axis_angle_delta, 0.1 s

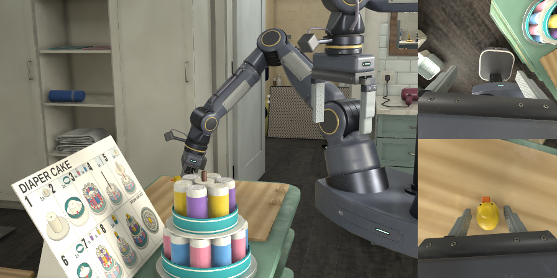R 388 -544 46, 31 -14 -94, -42 -91 0, 60. L 416 161 375, 0 0 -100, 0 -100 0, 110. Base. Camera 1102 884 576, -48 -85 -23, -87 50 -2

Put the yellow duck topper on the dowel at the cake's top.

right position: 0.0 0.0 0.1; rotation: -0.82 -0.57 0.00 0.4; gripper: 2.0
left position: 0.0 0.0 0.0; rotation: -0.58 0.82 -0.04 0.1
base: 0.0 0.0 0.0
